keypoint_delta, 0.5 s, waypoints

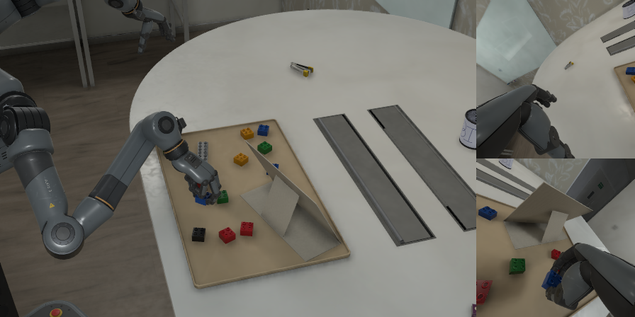R -96 1086 1231, 0 100 -1, 89 0 -46, 25, tips 16 27 123, 25 68 124, 6 69 124, -13 42 57. L -258 913 1741, 0 100 0, -68 0 -73, 96, tips 17 13 122, 29 -106 123, 6 -107 125, -18 -107 121. Camera 2225, 0 62 79, 100 0 0

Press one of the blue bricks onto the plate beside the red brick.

R490500619509500486491500518t505535485i499482494m500483493r500500500 L499500500500501501501501500
